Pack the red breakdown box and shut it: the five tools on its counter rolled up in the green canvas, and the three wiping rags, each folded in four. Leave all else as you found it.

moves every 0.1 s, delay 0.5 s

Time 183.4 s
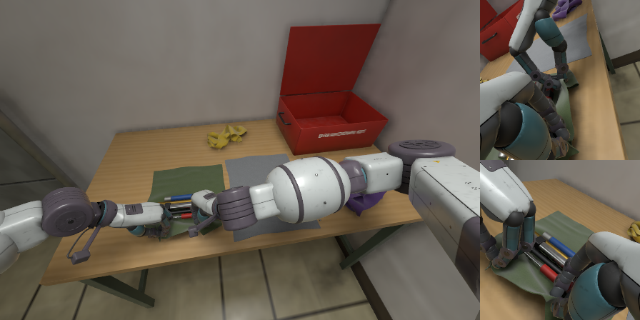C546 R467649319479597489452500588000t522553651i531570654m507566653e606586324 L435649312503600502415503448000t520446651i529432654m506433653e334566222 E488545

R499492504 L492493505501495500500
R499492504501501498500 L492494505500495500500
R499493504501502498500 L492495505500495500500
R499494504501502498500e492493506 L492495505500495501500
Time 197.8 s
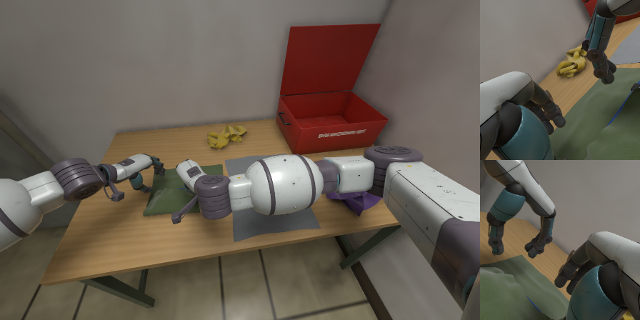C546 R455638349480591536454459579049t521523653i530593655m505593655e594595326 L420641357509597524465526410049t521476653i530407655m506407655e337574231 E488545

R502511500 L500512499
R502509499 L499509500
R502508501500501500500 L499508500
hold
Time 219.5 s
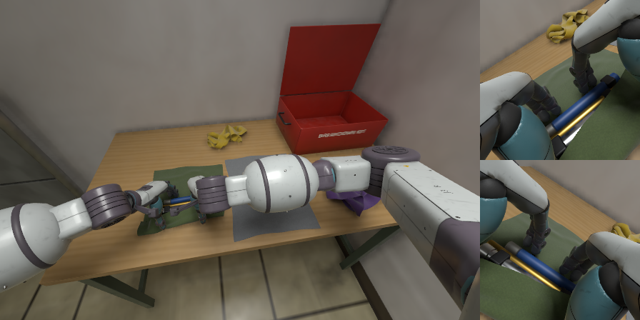C546 R461655340488599500465496594106t521495653i530622655m506621654e593593326 L435653336512599503494503400106t521506653i530379655m506379655e340583233 E488545

R499500503t500503500i500496500m500495500 L499500503t500496500i500504500m500505500
R499500503t500503500m500495500 L500500503t500496500m500505500
R499500502i500496500m500495500 L500500503t500498500i500499500m500501500
R500500502t500501500i500499500m501500500 L500500503t500493501i500503500m500501500
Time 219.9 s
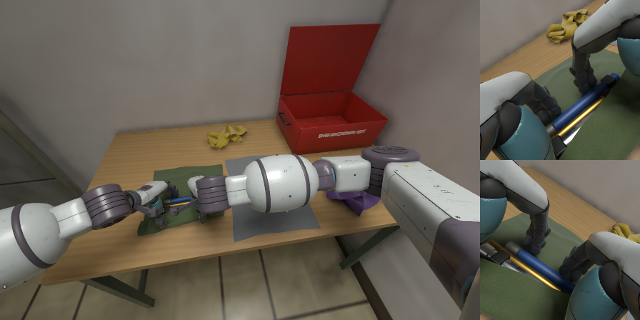C546 R461655340488599500465496594105t521496653i530621655m506621654e593593327 L435654336512599503494503400105t521505653i530380655m506379655e340583233 E488545

R500500502t500505500i500498500m500499500 Lt500498500i500501500m500502500
Rt500502500i500499500m500498500 Lt500498500i500499500m500501500
Rt500502500m500499500 Lt500493501i500503501m500503500
Rt500507501i500496500m500497500 Lt500499500i500501500m500501500
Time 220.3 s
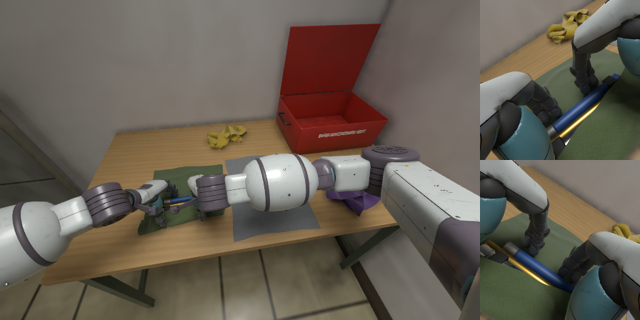C546 R461655341488599500465496594097t522500653i530617655m506617654e593593327 L435653337512599503494503400097t521502653i530384655m506384655e341583234 E488545

Rt500508501 Lt500497500
Lt500493500i500503500m500502500
Rt499500500i500499500m500501500 L500501501t500486501i500507501m500505500
Lt500486501i500508501
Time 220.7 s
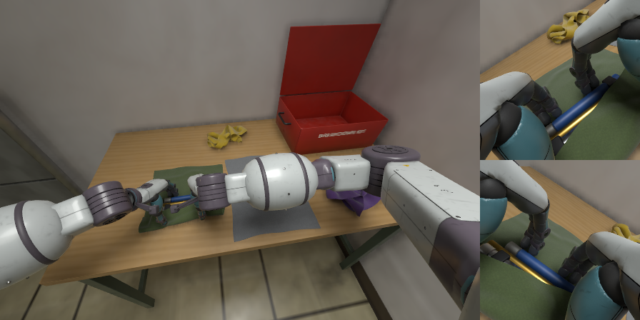C546 R461655342488599500465496594093t522501653i530615655m506615654e593593327 L435653338512599503494503400094t522499653i530384655m506385655e341583234 E488545

Lt500502500i500501500m500498500
Ri500498500 Lt499504499i500501499
Lm500497500
Ri500498500 Lt499502499i500502499m500499500
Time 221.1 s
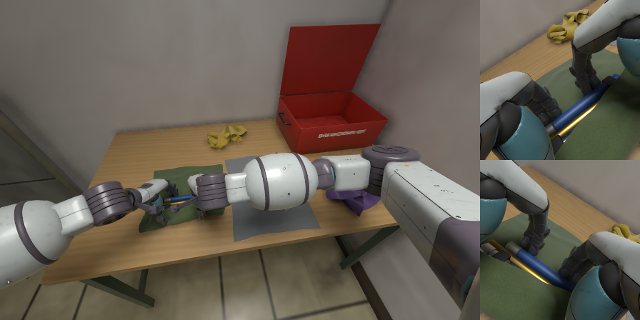C546 R461654342488599500465496594090t522503654i530614655m506612654e593593327 L435653338512599503494503400090t522497653i530386655m506387655e341583235 E488545

Rt499501499 Lt500501500i500502500
Rt499502499 Lt500498500i500503500
L499499500499500500500t500497501i500504501
Rt499502500i500498500 L499498500498500500500t500493501i500506501m500502500
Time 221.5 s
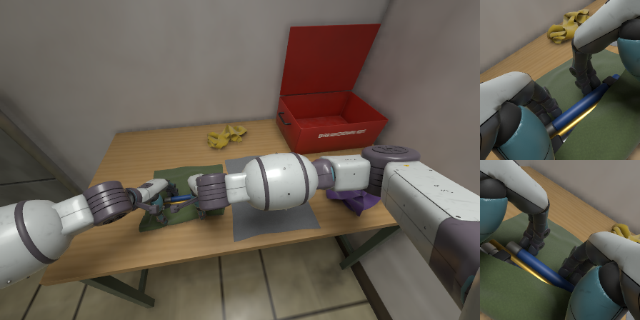C546 R461654342488599500465496594091t522502653i530614654m506613654e593593327 L435653338512599503495503400090t522497653i530386655m506388655e341583235 E488545

Ri500497501 L499497501496499500500t500489501i500508501m500503500
Rt499502501 L499497502495499500500t500493500i500506500m500502500
L499497503494499501500
L498497504494499501500t500495500i500505500m500501500
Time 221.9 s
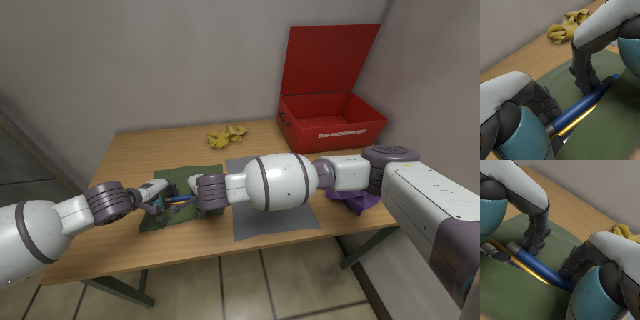C546 R461654342488599500465496594091t521502653i530614654m506613654e593593327 L435654338512599503495503400091t521499653i530387654m506387655e341583235 E488545

L498497505494499500500t500495500i500505500m500502500
L498497506495499500500t500496500i500505500m500503500
Rt500503500 L498498506497499500500t500496500i500505500m500503500
Ri500497500 L498499506t500496500i500505500m500504500e501496507
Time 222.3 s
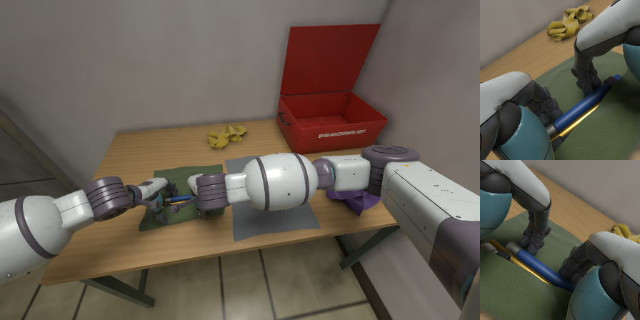C546 R461654342488599500465496594091t521502653i530614655m506613654e593593327 L435652339512599498495499400084t522493654i530389655m506389655e341583236 E488545

L498500505t500494500i500505500m500504500
L498499505t499501500i500501500m500501500
Rt500503501 Lt499498500i500503500m500503500
Lt499497500i500505500m500505500
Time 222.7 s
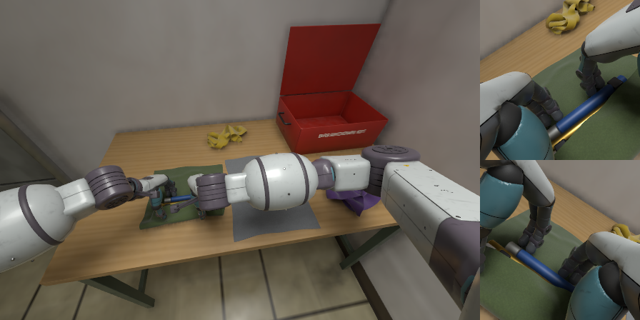C546 R461654342488599500465496594091t521502653i530613655m506613654e593593327 L434651340511599491497491400075t522488654i530394654m506391655e342582240 E488545

hold
Rt500504500 Lm500505500
Lt500496500m500505500
Lm500505500
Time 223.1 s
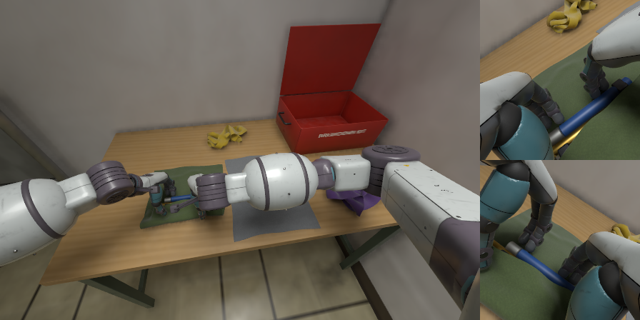C546 R461654342488599500465496594091t521502653i530614655m506613654e593593327 L433651342511599489497490401067t522485654i530400654m506395655e342580242 E488545

hold
Ri501496500 Lt500495500
hold
hold
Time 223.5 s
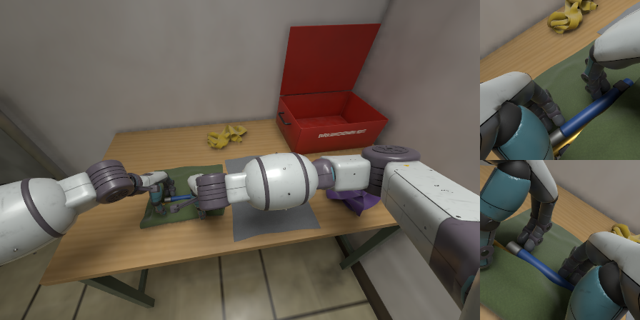C546 R461654342488599500465496594091t521502654i530614655m506613654e593593327 L433651342511599490497490401063t522485654i530404654m506400655e342580242 E488545

Lt500496499i500503500m500502499
Rt500504500i500496500 Lt500494499i500504500m500503499
L500500501499501500500t500494499i500504500
Rt500503500m500499500 L500500501498501500500t499499500i500497500m500496501
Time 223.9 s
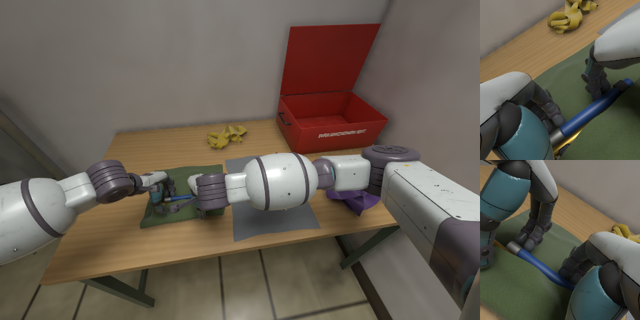C546 R461654342488599500465496594090t521503653i530614655m506613654e593593327 L433651342511599490497490401059t522484654i530404654m506405655e342580242 E488545

L500500501496501500500t499499500
Rt500503500 L500500500494500500500
R500500500501500500500t500504501 L500498500494500500500t499501500i500496500m500497500
Rt500503500i500497500m500499500 L500497500494500500500t499500500i500498500m500499500
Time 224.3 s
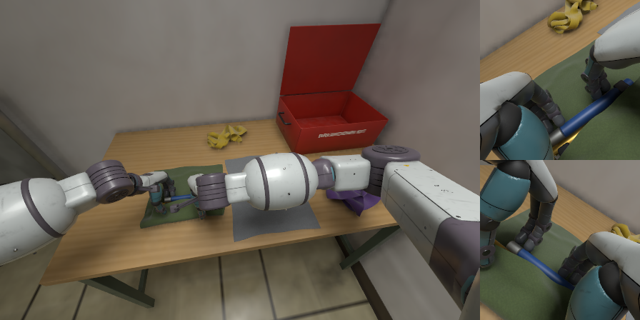C546 R461654342488599500465496594090t521503653i530613654m506613654e593593327 L433651342511599490497490401056t522483653i530405655m506406654e342580242 E488545

Rt500504501i500496501 L500497500494500500500t499504500i500495500m500496500
R500499500499500500500t500507500i500494501m500498500 L500498499493500500500t500501500i499500500m500499500
R500498501497500499500 L500499499494500500500t500504500i500498500m500496500
R500498502495500498500 L500499499495499500500t500501500i500501500m500499500
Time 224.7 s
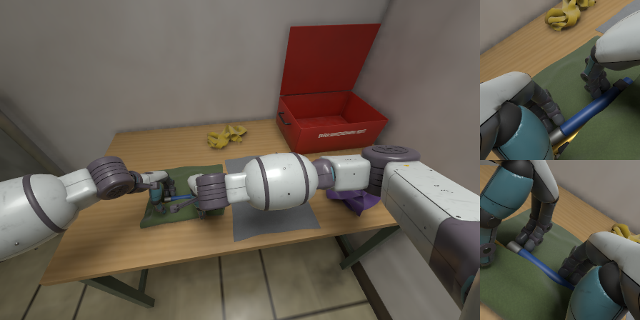C546 R461654342488599500465496594090t521503653i530613654m506613654e593593327 L433651342511598485497485401059t522482653i530402655m506403655e343580244 E488545

R499498502494499498500t499500500i500498500e497491505 L500499499t500504500i500497500m500496500
R499498502494499498500t499500500i499500500m500499500 L501499498498499500500t500501500i500499500m500499500
R500498502494500498500i500498500 L501499497t500504500i500496500m500496500
R500498502494500498500t500501500i500499500 L500499497t501501500i500498500m500499500
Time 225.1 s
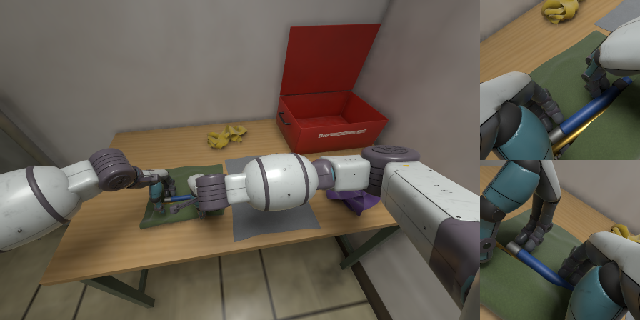C546 R461654341488599500465496594087t521504653i530612655m506611654e593593327 L433650341511597476497477403065t521484653i530398655m506399655e344579247 E488545

R500497503494500498500t500503500i500498500m500499500 L500499497500499500500t501504500i500495500m500496500
R499497503494499498500t501507500i500496500m500498500 L500499497t500501500i500498500m500499500
R499497503494499497500i500495500m500498500 L501500497t500505500i500495500m500496500
R499497503494500497500t500506500i500495500m500497500 L500499497500499500500t500502500i500500499m500498500
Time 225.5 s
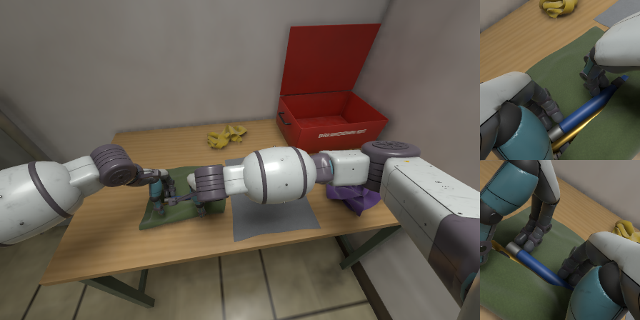C546 R461653342491599493465504594085t521506653i530611655m506610655e592590328 L433649341512595472498472404070t521487653i530396655m506396655e345579249 E488545

R499497503495500498500t500499500i500497500m500499500 L501499497t500505500i500498500m500495500
R499498502496500499500m500499500 L500499497500499500500t500507500i500495500m500492499
R499498501t500497500i500498500 Lt500507500i500493501m500492500
L500500499i500495500m500496500
